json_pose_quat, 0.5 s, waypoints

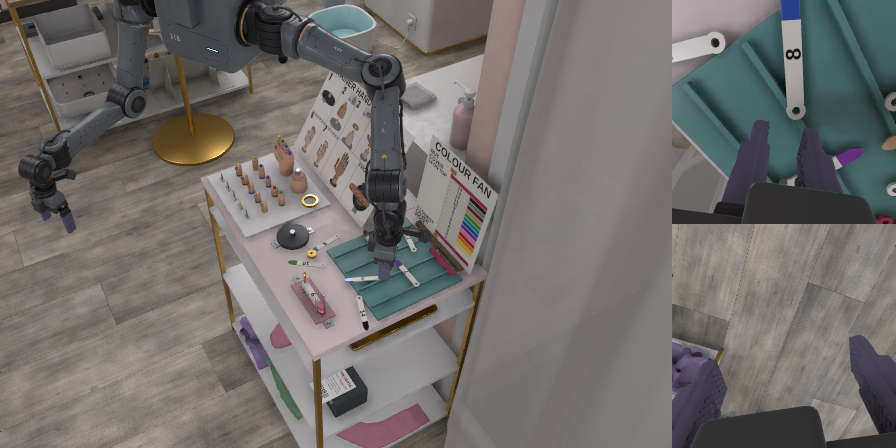R 526 -261 697, 0 0 -100, 0 -100 0, 94. L 312 727 839, 0 0 -100, -96 -29 0, 24. Base. Camera 1297 1164 2097, -60 -36 -71, -51 86 0
{"right": {"position": [0.526, -0.261, 0.697], "rotation": [0.001, -1.000, 0.000, 0.000], "gripper": 0.094}, "left": {"position": [0.312, 0.727, 0.839], "rotation": [0.002, 0.803, -0.596, -0.002], "gripper": 0.024}, "base": [0.000, 0.000, 0.000]}

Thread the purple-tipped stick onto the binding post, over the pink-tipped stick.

{"left": {"position": [0.270, 0.771, 0.838], "rotation": [0.002, 0.539, -0.842, -0.001]}}
